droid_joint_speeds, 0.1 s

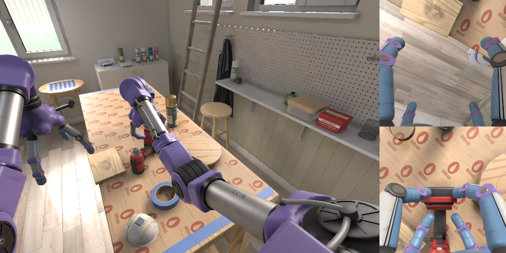R joints 56 4 62 37 -133 -130, 786 -368 1043, 20 -25 -95, -97 11 -23, 67, tips 0 -46 178, 44 -2 177, 0 40 177, -40 0 177. L joints 75 -21 40 62 -157 151, 737 6 1139, 0 0 -100, -42 -91 0, 195, tips 0 110 179, 110 0 179, 0 -110 179, -110 0 179. Camera 90 -56 1551, 66 -52 -54, -62 -78 0

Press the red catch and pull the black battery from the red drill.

[-0.20, -0.15, 0.37, 0.13, -0.35, 0.28, 0.63, 0.000, -0.012, 0.002, 0.000, 0.000, 0.000, 0.000, 0.010, 0.000, -0.010, 0.000, 0.000, 0.00, 0.00, 0.00, 0.00, 0.01, -0.01, 0.00, 0.000, 0.000, 0.000, 0.000, 0.000, 0.000, 0.000, 0.000, 0.000, 0.000, 0.000, 0.000]
